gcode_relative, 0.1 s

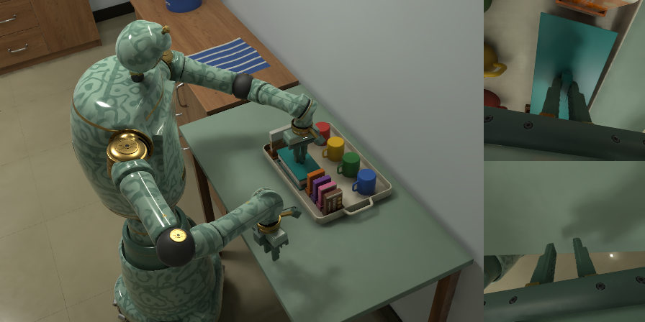R 448 -316 847, 0 0 -100, 61 -79 1, 27. L 543 62 868, -8 0 -100, -89 -45 7, 13. Base. Camera 526 -1292 2110, -10 73 -67, 99 4 -10

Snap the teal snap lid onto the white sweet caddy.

T2 G91 G1 X0.5 Y0.1 Z-2.6 A0.0 B0.0 C0.0 S0.0
